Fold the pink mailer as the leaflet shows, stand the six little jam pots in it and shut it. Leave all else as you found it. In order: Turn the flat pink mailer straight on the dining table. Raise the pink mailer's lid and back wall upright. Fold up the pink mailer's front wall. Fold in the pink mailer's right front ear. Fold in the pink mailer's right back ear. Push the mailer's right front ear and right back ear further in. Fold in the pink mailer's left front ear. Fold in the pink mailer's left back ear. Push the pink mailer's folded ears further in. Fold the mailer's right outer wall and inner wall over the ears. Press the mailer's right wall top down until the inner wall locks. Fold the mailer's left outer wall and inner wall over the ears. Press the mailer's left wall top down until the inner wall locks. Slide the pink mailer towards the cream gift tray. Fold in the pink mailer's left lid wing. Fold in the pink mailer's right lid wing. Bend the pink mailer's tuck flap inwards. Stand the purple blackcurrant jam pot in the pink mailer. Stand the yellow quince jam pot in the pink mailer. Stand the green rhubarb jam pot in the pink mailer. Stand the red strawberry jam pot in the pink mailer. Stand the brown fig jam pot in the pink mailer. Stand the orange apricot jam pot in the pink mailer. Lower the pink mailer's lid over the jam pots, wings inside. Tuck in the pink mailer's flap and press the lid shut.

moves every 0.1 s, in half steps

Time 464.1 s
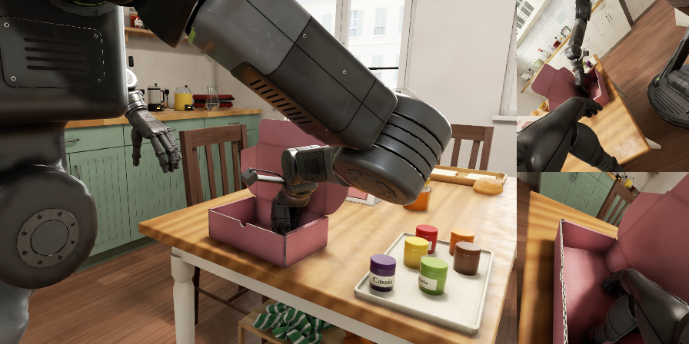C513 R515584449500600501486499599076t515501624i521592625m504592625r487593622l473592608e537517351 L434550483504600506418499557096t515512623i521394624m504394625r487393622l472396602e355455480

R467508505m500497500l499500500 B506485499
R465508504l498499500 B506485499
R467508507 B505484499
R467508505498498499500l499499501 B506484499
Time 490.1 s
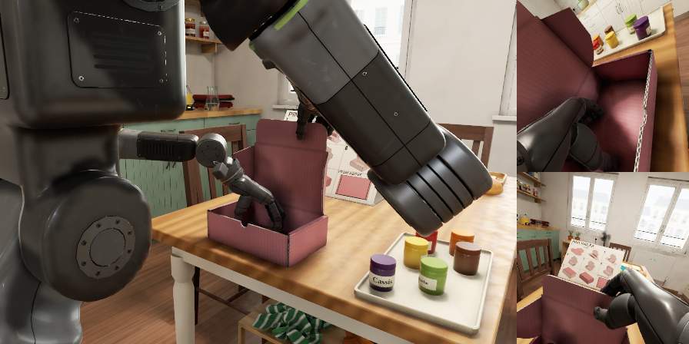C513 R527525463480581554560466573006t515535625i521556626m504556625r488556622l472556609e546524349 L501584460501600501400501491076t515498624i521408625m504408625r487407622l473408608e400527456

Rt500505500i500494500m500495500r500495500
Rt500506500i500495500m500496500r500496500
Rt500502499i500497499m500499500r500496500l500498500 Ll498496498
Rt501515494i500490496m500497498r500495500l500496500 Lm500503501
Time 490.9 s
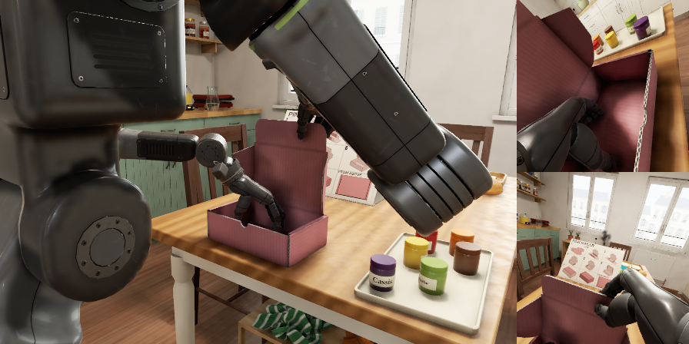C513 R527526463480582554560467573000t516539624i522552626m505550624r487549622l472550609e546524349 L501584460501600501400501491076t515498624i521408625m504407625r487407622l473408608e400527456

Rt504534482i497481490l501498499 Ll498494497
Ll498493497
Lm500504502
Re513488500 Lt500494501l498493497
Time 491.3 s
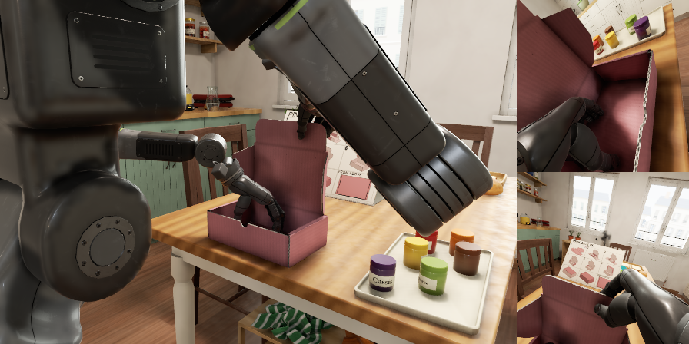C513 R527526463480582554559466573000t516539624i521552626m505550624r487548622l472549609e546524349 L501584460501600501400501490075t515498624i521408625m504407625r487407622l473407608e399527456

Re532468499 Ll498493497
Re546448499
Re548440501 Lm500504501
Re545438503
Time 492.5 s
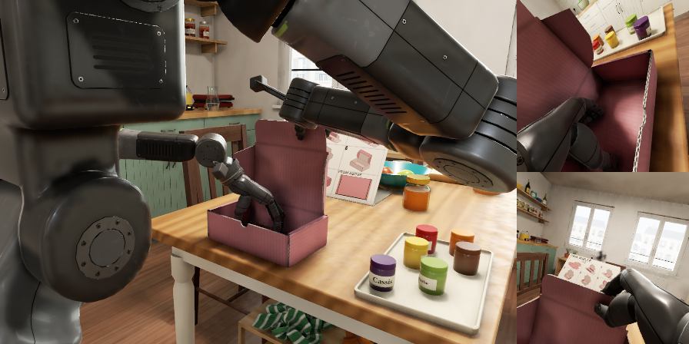C513 R527526462494570571551441563000t516539624i521553626m505550624r487547622l473549609e558511345 L501584460501600501400501490075t514498625i521408625m504407625r487407622l472406607e399527456

R499510498536500471500e467554470
R499514498536502471500e465554471
R497516497535502473500e459554476 Lt502497500
R497522497535502473500e455554476
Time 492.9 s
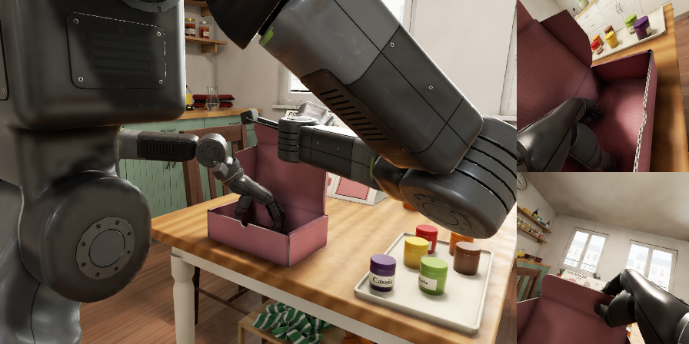C513 R526527462505552585538420547000t517539624i521553626m505550624r487547621l473549609e552521340 L501584460501600501400501491075t514498624i521408625m504408625r487407622l472406607e400527456

R499528496535502473500e456548481 Lt502498500
R499534498535502473500t502533483i498479490r502495497l502499500e461540491 Ll497494497
R501540498533502472500e468530501 Lm501505501
R500546500533502474500t502531483i498478489m500491495r502493496e475520514 Lt502498501
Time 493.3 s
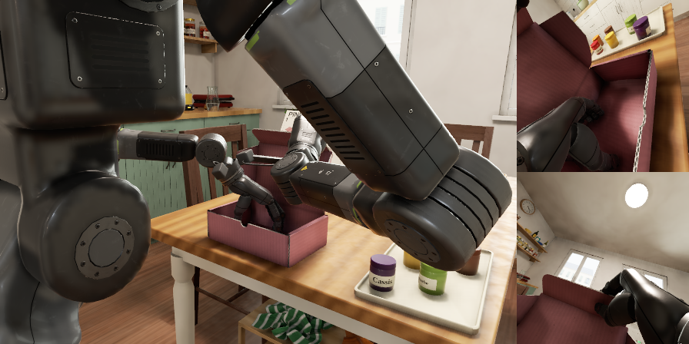C513 R526530461514529595521406526000t517541623i522554626m505552624r488549622l473550610e545528338 L501584460501600501400501491075t515498624i521408625m504407625r487407622l472406607e400527456

R502554501532500476500e481512528
R503562503530500477500t501530484e484508541 Lt502499501
R505560504524500482500
R503544503511500491500
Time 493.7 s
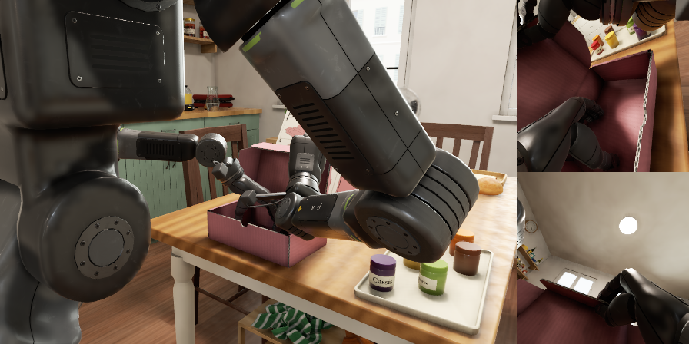C513 R526536462517507598504400506000t515539624i521551625m504553625r487553623l473552610e542530344 L501584460501600501400501491075t515498625i521408625m504408625r487407622l473406607e400527456

Ri499482491r502487493l502495498
R502522499496498505500t505535481i499481490m501490495r501491496l500496498 Lm500504501
Lt502500500
hold
R502520499t504530485i500484492m501491496r501493497l501497499
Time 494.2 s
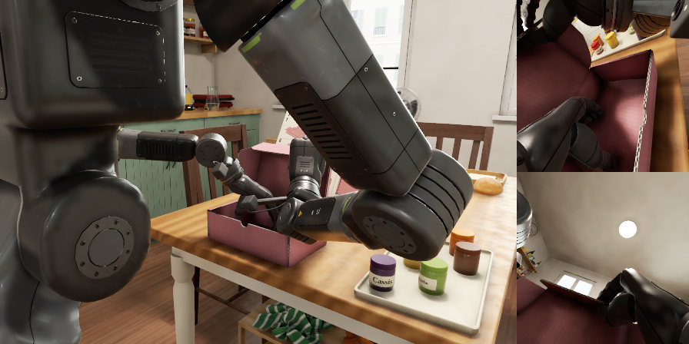C513 R526536462517506598503400505000t515539624i520551625m504553625r487554623l472552610e542530346 L501584460501600501400501491075t515498625i521408625m504408626r487407622l472406607e400527456

R501508498485500514500t502513495i500493497m500496498r501497499l500499500
R499490496474500524500t500499500i501500500m499500500r501500500l500501500 Lt502501499
R498474493469500528500t500499500i501501500m500501500r500501500 Lm500504500l497494497
R496464491466500530500t500499500i500501500m500502500r500501500l500502500
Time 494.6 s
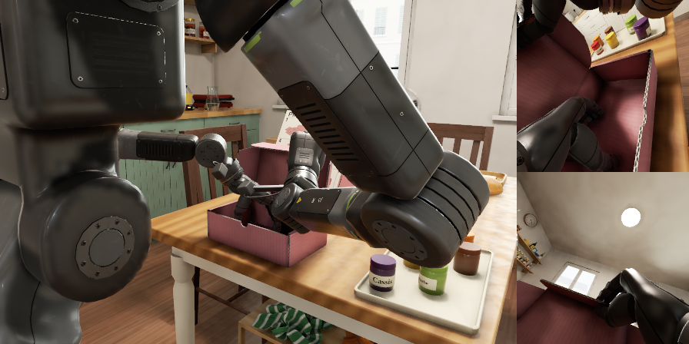C513 R525534461516519597513402517002t514538624i520553626m503554625r487555624l472554610e543529341 L501584460501600501400502491076t515498624i521408625m504408625r487407622l473406607e399527456

R491458487469500528500t500498500i499501500m500502500r500502500l500502500 Lm500503500
R485454481471498527500t500496500i499504499m500504500r500505499l500505500
R474448469475498522500t500491500i500514500m500509500r500510499l500512500 Lt502500501
R464440458478500517500t501486500i501516500m500513500r500514499l499516499 Lm500503501
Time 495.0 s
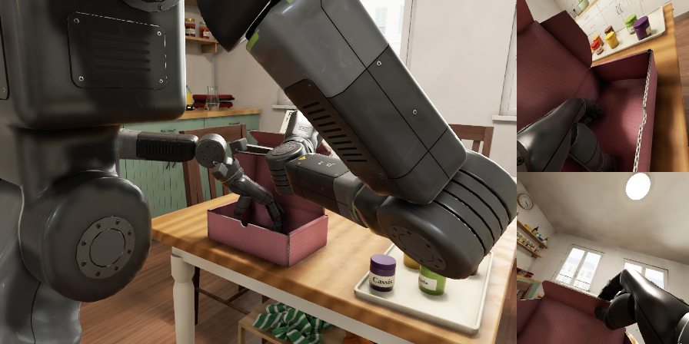C513 R522526457510540591529411536012t514533624i519560625m504560625r487561623l472561610e545528334 L501584460501600501400501491076t515499624i521408625m504408625r487407622l473406607e399527456

R460444457484500512500t501483500i501517500m500514500r501515499l500516499e520480487
R467456463487500509500t500486500i501513500m500515500l500513500
R481474478492500506500r500509499l501510500
R492490491t500496500 Lt502501500
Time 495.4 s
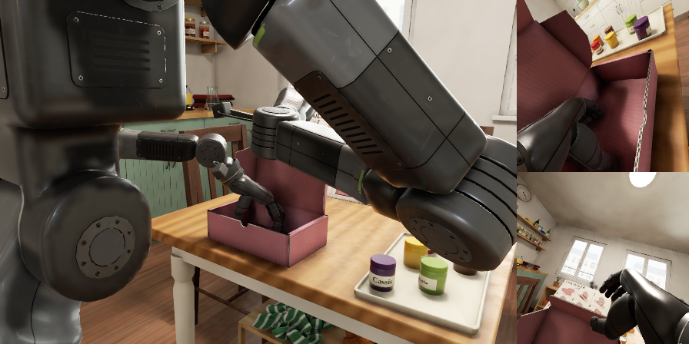C513 R516518449507549587535417543047t515516624i521578625m504578625r488577622l472579610e548525332 L501584460501600501400501491076t515498624i521408625m504408625r487407622l473406607e400527456

hold
hold
hold
R509510484489498501500
R517518463480496505500 Lm500502500
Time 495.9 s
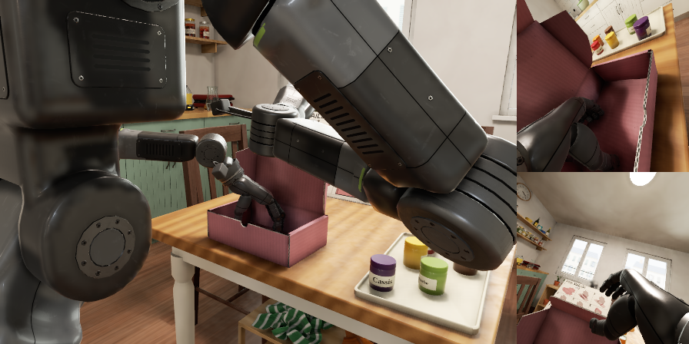C513 R516518448507550586536418545050t515515624i521579625m504579625r487580621l473582609e549524331 L501584460501600501400501491076t515498624i521408625m504408625r487407622l473406607e399527456

R525526443469496506500 Lm500502501
R527528435465494506500 L492516498l496494497
R530532434463494506500e546428443 L489496495t503501501
R531536436461494505500 L486472492m500501501
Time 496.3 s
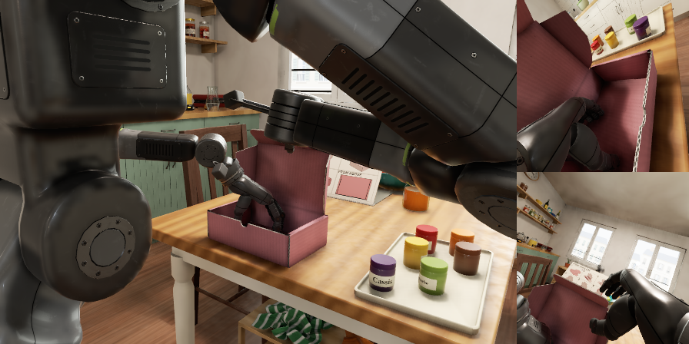C513 R521524435502568574537431563050t515515624i521579625m504579625r487580621l473582609e557514320 L501584460501600501400501491077t516499625i521408625m504407626r487407622l471405607e399527456

R531538443462494503500 L485444487t500501500l498497498e484482518
R532540447461494499500 L487424486t498499499m500499499l501501500
R533542451462494495500 L479418479l502502501
R534546456462494495500 L469418478
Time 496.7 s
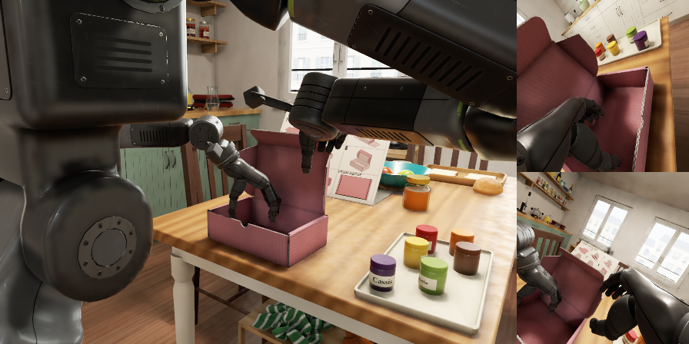C513 R527533424499584554534450579050t515515624i521579625m504579625r487580621l473582609e562501312 L498572457500600501400500490076t516499624i521408625m504409625r487407622l472407608e395524459

R536546463462492493500 L449422483496496499500m500499500
R535548465462492493500 L431428494495492496500
R535548465462494493500 L407444512492486491500
R533546466462494493500 L393460529489482488500
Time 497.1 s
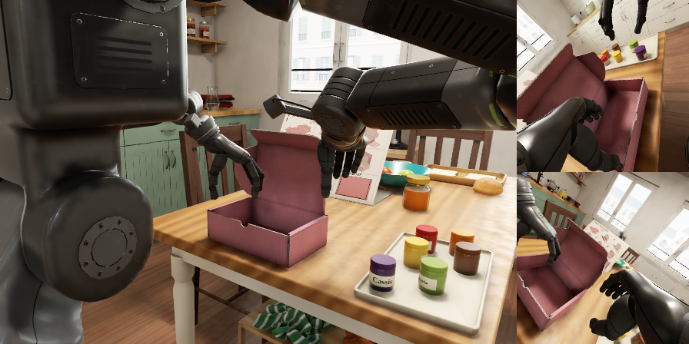C513 R534543416501595532529470591050t515515624i521579625m504579625r487580621l473582609e564494309 L486558455503600498401503486076t515498624i521408625m504408625r487407622l472406607e383519461

R530542469466494494500 L385470545486480485500
R524534474473494494500 L389472557486480485500
R515520484 L402476571486482485500
L416478580487486488500
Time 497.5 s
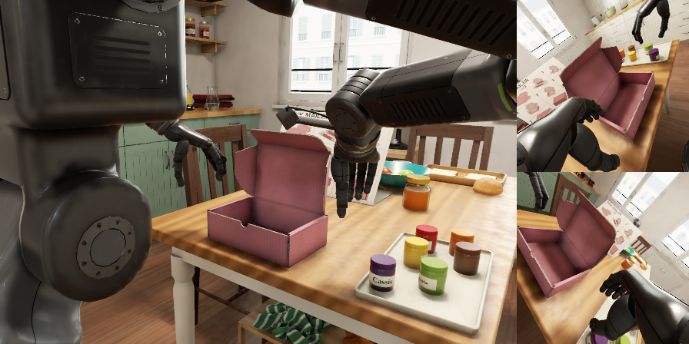C513 R539550410503599514524486596050t515515624i521579625m504579625r487580621l473582609e565491310 L465553465514599490405511472076t515499624i521408625m504408625r487407622l472406607e358504459

R502502501498500499500 L434484575488488490500
L452486559492490493500
L474494532495494496500
L490496514
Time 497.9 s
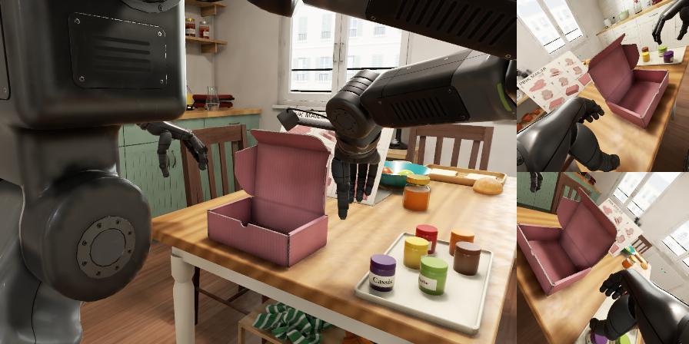C513 R539550410504599513524487596050t515515624i521579625m504579625r487580621l473582609e566491310 L455550477520597485407514465076t515499624i521408625m504408625r487407622l472406607e349492458

hold
hold
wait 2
R499498498
hold
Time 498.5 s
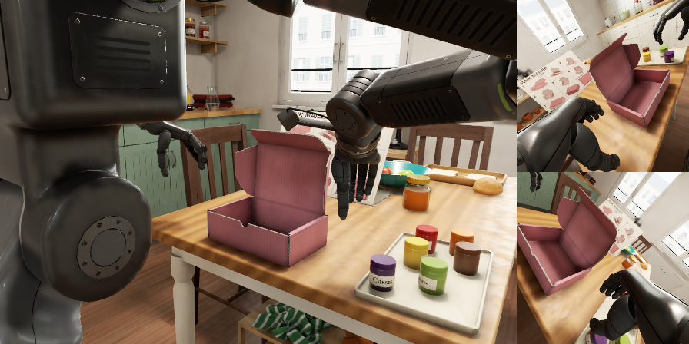C513 R539550410504599513524486596050t515515624i521579625m504579625r487580621l473582609e566491310 L455550477520597485407514465076t515499624i521408625m504408625r487407622l472406607e349492458

hold
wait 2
Rt500497501i501504501m501502501r500499500
Rt500489501i501513501m501508501r500487496l500493500
Rt500481500i502517500m501517501r501469480l503475492
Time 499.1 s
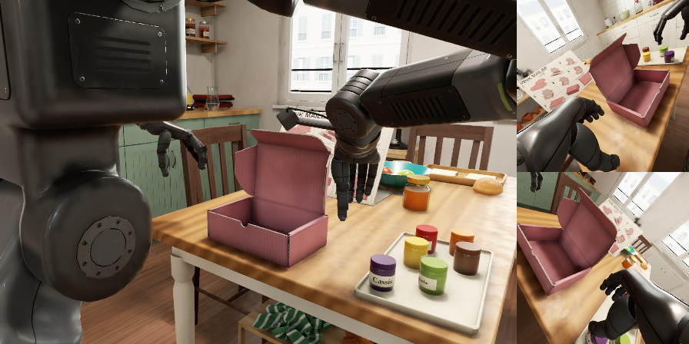C513 R539550410504599513524486596065t515507625i522589627m504585626r487570618l473576609e566491310 L455550477520597485407514465076t515499624i521408625m504408625r487407622l472406607e349492458

Rt500478498i502520498m502522500r503463456l506460473
Rm502518499r503477453l504468455
Ri501507498r501493473l502486464
Rl500499480
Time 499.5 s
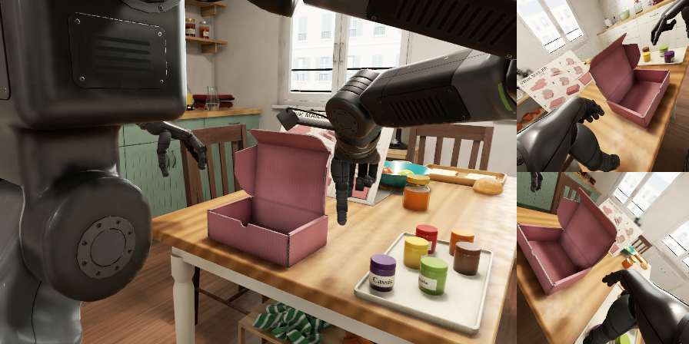C513 R539550410504599513524486596096t515488623i523605624m506606626r490540570l478539564e566491310 L455550477520597485407514465076t515499624i521408625m504408625r487407622l472406607e349492458

Rr500500498
Ri500501500r500501496l501500497
hold
Rr500500498
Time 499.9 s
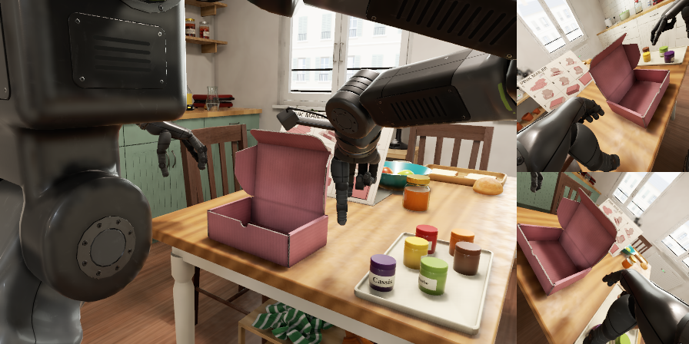C513 R539550410504599513524486596096t515488623i524606624m506606625r490540566l479539560e566491310 L455550477520597485407514465076t515499624i521408625m504408625r487407622l472406607e349492458

hold
Rt500502501
R509502496499506498500t500510501i500494501m500494500
R526508491496514493500t500515501i500488501m500488500
R539514487494522486500i500487501m500488500
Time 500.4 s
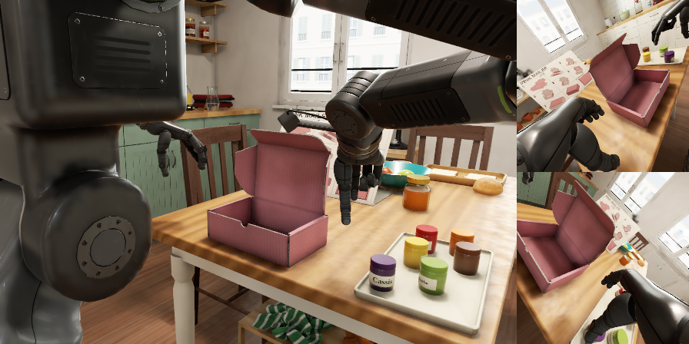C513 R542551409507599511529487595083t515499625i524596625m506597625r490540566l479539560e565491310 L455550477520597485407514465076t515499624i521408625m504408625r487407622l472406607e349492458

R546518484492524483500i500489500m500488500e500506506
R549520483493526481500i500496500m500495500e499508510
R553520484493528481500t500502498i500496500m500495500
R546520484494526484500t500502500i500495500m500495500r500500499l500500499 L500500500
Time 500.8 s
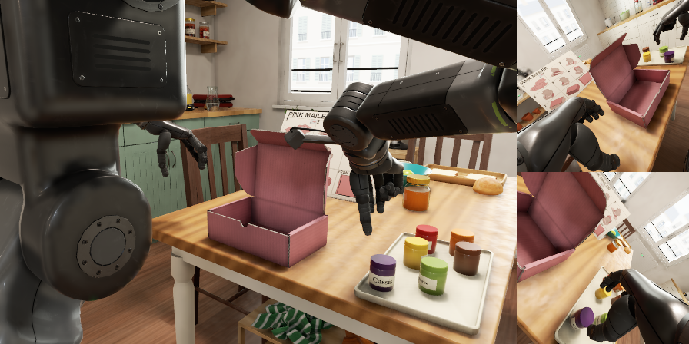C513 R552555405520598504544487589068t515505624i523588626m506588625r490540566l479539560e565493311 L455550477520597485407514465076t515499624i521408625m504408625r487407622l472406607e349492458

R541518487494522486500t501515500i500489500m500489499r500500497l500500498
R528512491495514490500t500506500i500499500m500498500r500500499l500501500
R514504496t500497500i500504500m500504500r500500501l500500501
R504500499499502498500
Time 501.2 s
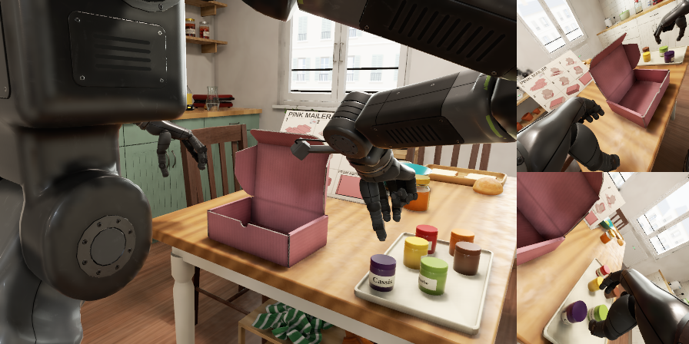C513 R557557404526597499551487585062t515510625i524586626m506586625r490540566l479539559e565495313 L455550477520597485407514465076t515499624i521408625m504408625r487407622l472406607e349492458

hold
hold
R496518499
R494536498
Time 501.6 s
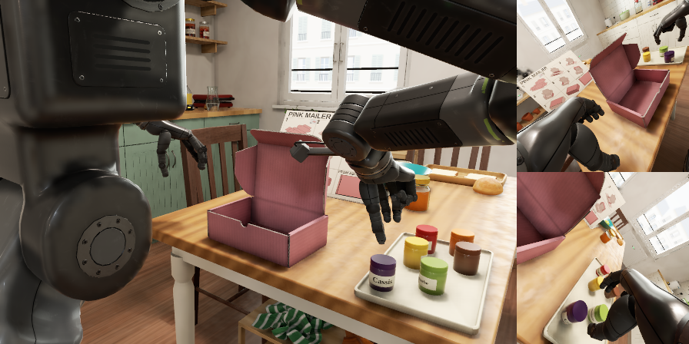C513 R557559404526596499551487585066t515507625i524587626m506588625r490540566l478539560e565495313 L455550477520597485407514465076t515499624i521408625m504408625r487407622l472406607e349492458

R494552498
R496552499
R496548499
R498542499
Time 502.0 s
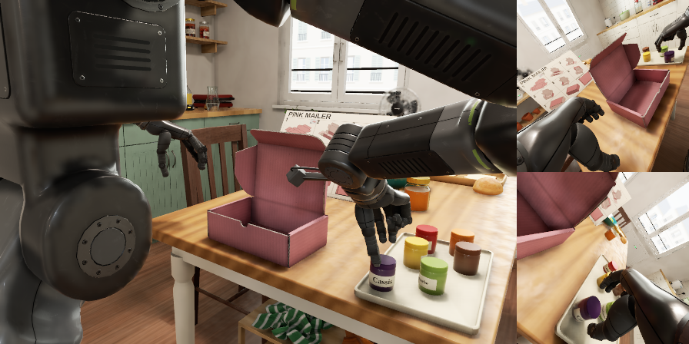C513 R556569403526597499551487585066t515507625i524587626m506588625r490540566l478539560e563500314 L455550477520597485407514465076t515499624i521408625m504408625r487407622l472406607e349492458

R501538498
R500532500e498510508
R500522500
R500508500
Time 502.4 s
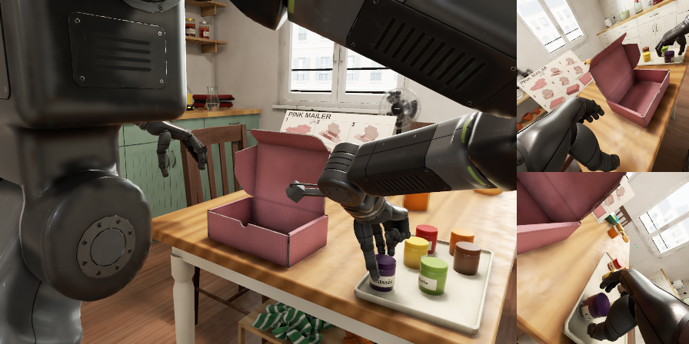C513 R556575404526596499551487585066t515506625i524587626m506588625r490540566l478539560e562503315 L455550477520597485407514465076t515499624i521408625m504408625r487407622l472406607e349492458

hold
hold
hold
Rt500504500i500495500m500494500
Rt500510500i500490500m500489500
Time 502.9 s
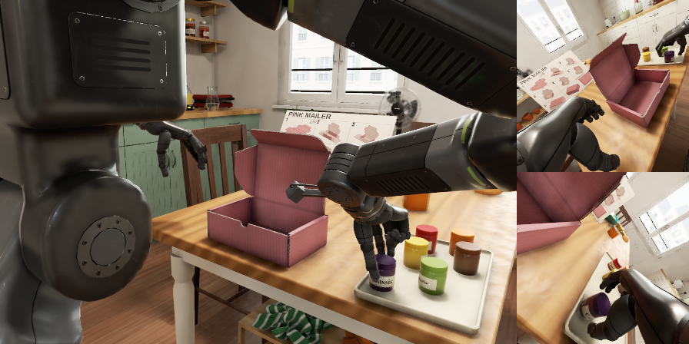C513 R556575403526596499551487585061t515509625i524584626m506584625r490540566l478539560e562503315 L455550477520597485407514465076t515499624i521408625m504408625r487407622l472406607e349492458

Rt500511500i500489500m500488500
Rt500510500i500488500m500488500
Rt500510500i500494500m500498500
Rt500504500i500494500m500503500
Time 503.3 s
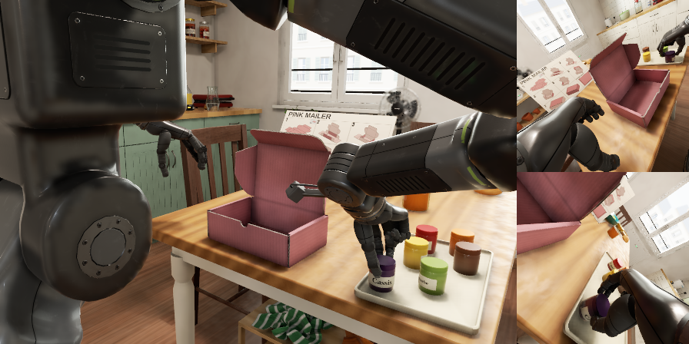C513 R556575403526596499551487585040t515519625i524573626m506575626r490540566l478539560e562503315 L455550477520597485407514465076t515499624i521408625m504408625r487407622l472406607e349492458

Rt500502499i500498499m500497499
Rt501506499i500496499m500493499r500501498l501501498
Rt501505499m500494499r500500497
Rt501507498r500500497l501500497
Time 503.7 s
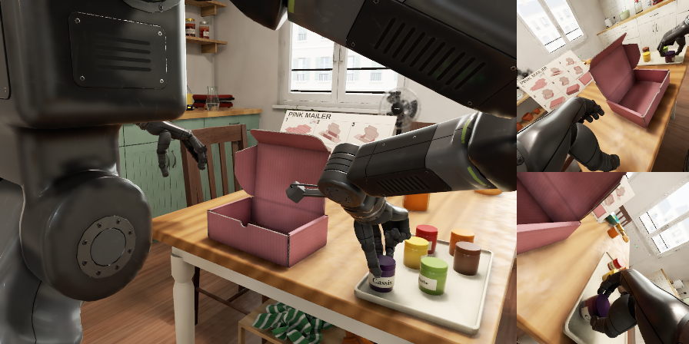C513 R556575403526596499551487585039t515518625i524571625m506573625r490540564l479540558e562503315 L455550477520597485407514465076t515499624i521408625m504408625r487407622l472406607e349492458

Rt501508498i499497499r500500497l500500497
Rt500510498i499495499m500494499r500500497
Rr500500497l500500498
Rr500500497l501501498
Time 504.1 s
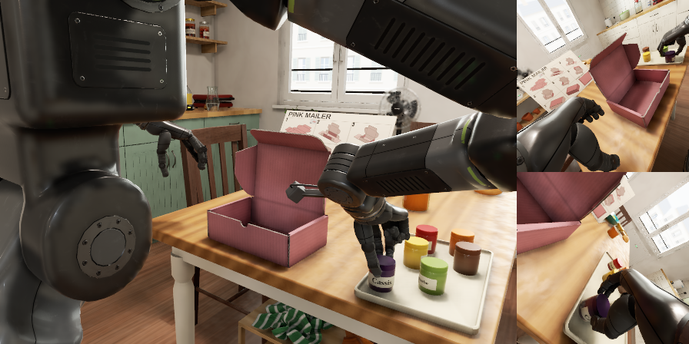C513 R556575403526596499551487585038t515519624i524571625m507573625r490540560l479540555e562503315 L455550477520597485407514465076t515499624i521408625m504408625r487407622l472406607e349492458

R500486500
R500466500r500501497l500501498
R502442501
R500426500
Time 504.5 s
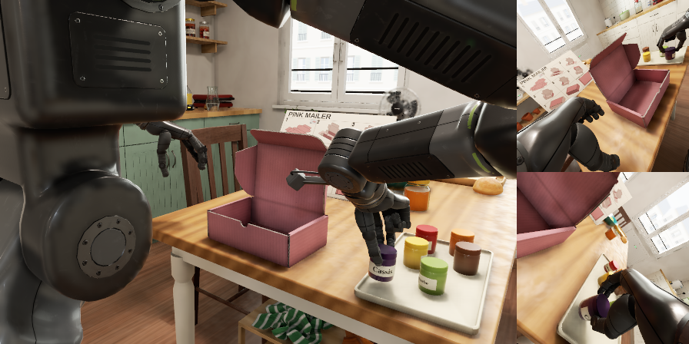C513 R556568403526597499551487585038t515519624i524571625m507573626r490541557l479541552e563501314 L455550477520597485407514465076t515499624i521408625m504408625r487407622l472406607e349492458

R500426500t500511498i499495499r499501499l500501498
R500436500t501512498i499494499m500493498
R500456500t501514498r500501499
R500476500r500502499
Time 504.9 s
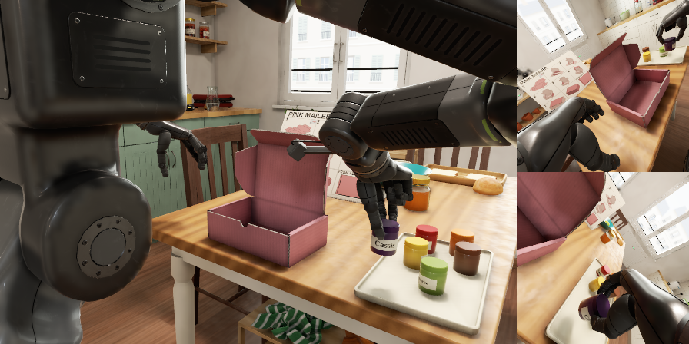C513 R556557403526596499551487585038t515519624i523571625m507573625r490542556l478542551e565496313 L455550477520597485407514465076t515499624i521408625m504408625r487407622l472406607e349492458

hold
hold
hold
R478496512500492500500
R453494526500482500500e503510526
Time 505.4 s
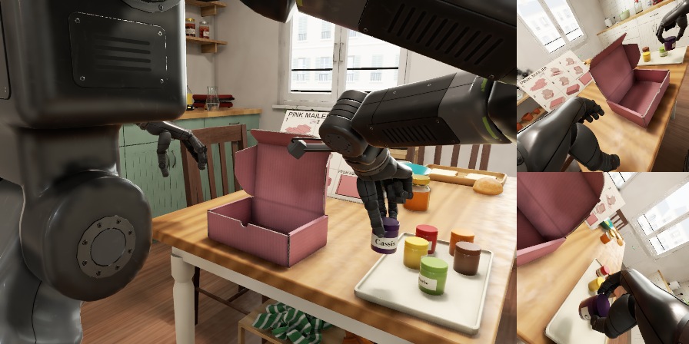C513 R555557404526596499550487586038t515519624i523571625m507573625r490543556l478542551e565496313 L455550477520597485407514465076t515499624i521408625m504408625r487407622l472406607e349492458

R426492541502470501500e503516540
R413490547500466500500e502520551
R403490553500462500500e497528562
R402490557500464500500e494530571
